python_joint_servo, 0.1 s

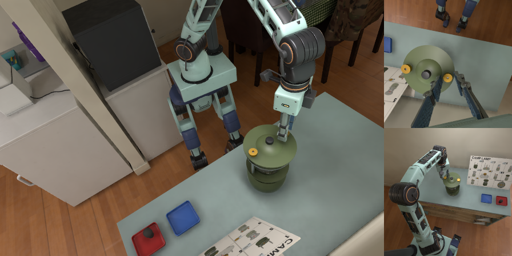R joints -41 28 -39 88 18 70 143, 533 112 1105, 0 0 -100, -58 81 -1, 37. Torso joints 394. Base. Camera 878 -192 1706, -63 7 -77, 34 92 -20
arm.servo_j([-0.709, 0.494, -0.681, 1.536, 0.319, 1.223, 2.498])
arm.gripper.move(0.037)
torso.move(0.394)
base.move(0.000, 0.000, 0.000)

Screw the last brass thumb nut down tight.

arm.servo_j([-0.711, 0.491, -0.682, 1.532, 0.316, 1.229, 2.501])
